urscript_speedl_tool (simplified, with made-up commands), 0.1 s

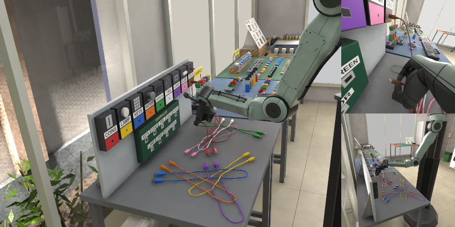R 90 651 1489, -36 91 21, 52 0 85, 0, tips 22 41 128, 25 66 130, 8 55 75, -14 52 67. Base. Camera 1550, -3 36 93, 100 8 0

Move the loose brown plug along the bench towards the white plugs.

speedl(in_tool([-0.040, 0.014, 0.120, 0.02, 0.00, 0.03]), a=5)
rq_move(255)
set_thumb([0.000, 0.000, 0.000])
set_index([0.000, 0.000, 0.000])
set_middle([0.000, 0.000, 0.000])
set_ring([0.000, 0.000, 0.000])
set_base([0.000, 0.000, 0.00])
